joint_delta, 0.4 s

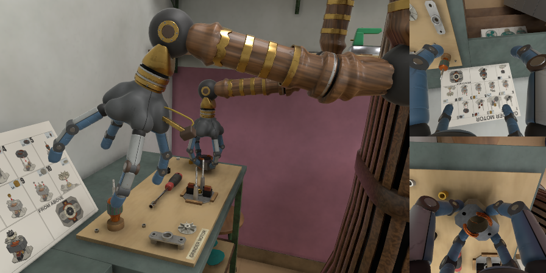R joints -22 -4 23 85 2 -81 -138, 498 -260 57, 0 1 -100, -73 69 1, 83, tips 0 -52 178, 37 0 178, 0 51 178, -36 0 178. L joints 11 -15 1 118 0 -78 -61, 524 343 247, 41 10 -91, -62 76 -20, 183, tips 0 100 179, 102 0 179, 0 -103 179, -103 0 179. Torso joints 776. Base. Camera 199 815 471, 26 -93 -27, -96 -29 4

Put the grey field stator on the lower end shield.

R487475463616503410639485t500523492i471500485m500467487r527500486 L500500500500500501500475t500493500i481500500m500519500r519500500 B500500500
